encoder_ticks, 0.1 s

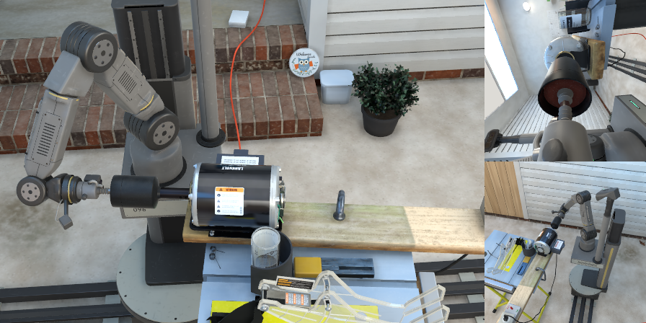R joints 51 17 11 126 60 108 -64, 361 -49 1032, 12 99 0, 13 -1 -99, 40. Torso joints 394. Base. Camera 1390 210 2090, -72 2 -69, 5 100 -2
2631,2245,2170,3483,2729,3272,1318,40,394,0,0,2048

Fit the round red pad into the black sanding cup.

2647,2262,2157,3455,2708,3294,1318,40,394,0,0,2048
